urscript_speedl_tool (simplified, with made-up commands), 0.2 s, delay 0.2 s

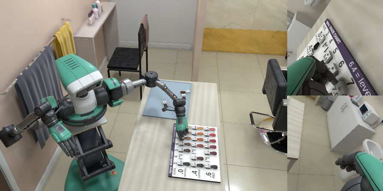R -382 1020 936, 1 100 0, 78 -1 -63, 96, tips 15 -12 123, 21 106 124, 4 106 125, -13 107 122, -28 104 102. L 218 1324 1288, 23 97 -4, 15 1 99, 11, tips 15 -29 124, 15 -65 125, 7 -45 62, -10 -43 56, -22 -41 51. Base. Camera 2191, -1 61 79, 100 2 0

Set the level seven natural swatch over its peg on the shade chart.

right: speedl(in_tool([0.000, 0.000, 0.000, 0.00, 0.00, 0.00]), a=5)
right: rq_move(0)
right: set_thumb([0.000, 0.000, 0.000])
right: set_index([0.000, 0.000, 0.000])
right: set_middle([0.000, 0.000, 0.000])
right: set_ring([0.000, 0.000, 0.000])
right: set_little([0.000, 0.000, 0.000])
left: speedl(in_tool([0.000, 0.000, 0.000, 0.00, 0.00, 0.00]), a=5)
left: rq_move(217)
left: set_thumb([-0.001, 0.010, 0.001])
left: set_index([0.000, -0.017, 0.002])
left: set_middle([0.000, 0.000, 0.000])
left: set_ring([0.000, 0.000, 0.000])
left: set_little([0.000, 0.000, 0.000])
set_base([0.000, 0.000, 0.00])
